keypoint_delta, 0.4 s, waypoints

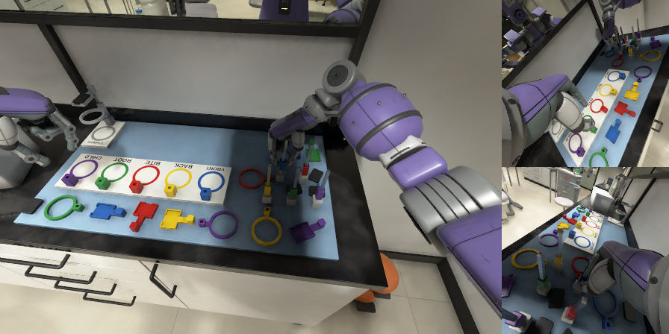R 78 424 387, -3 97 -26, -99 0 14, 2, tips 15 34 124, 17 58 125, 6 44 69, -10 40 61. L -334 281 281, 0 100 0, -63 0 -78, 17, tips 15 -24 124, 15 -69 126, 6 -44 74, -10 -41 66. Base. Head 6 49. Camera 497, 0 75 66, 100 0 0

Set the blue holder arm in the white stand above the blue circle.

R484442490483501501493501506t502511497i502489496m500500496r500501496 L500500500503500503497500496t500500500i500500500m500500500r500500500 B500500500 E500499
